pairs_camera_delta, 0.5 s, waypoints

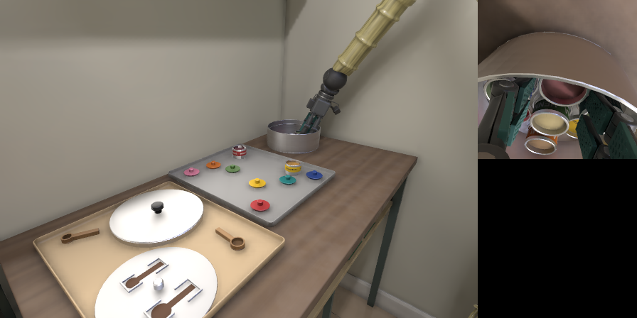R 282 -113 1132, -35 83 44, -21 39 -90, 56. Base. Camera 408, -1 -92 -40

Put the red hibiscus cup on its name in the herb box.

position x=-19 y=-31 z=-23 rotation rx=+0.0 ry=-0.7 rz=-0.3 | base forward=+0 left=+0 turn_left=+0.0
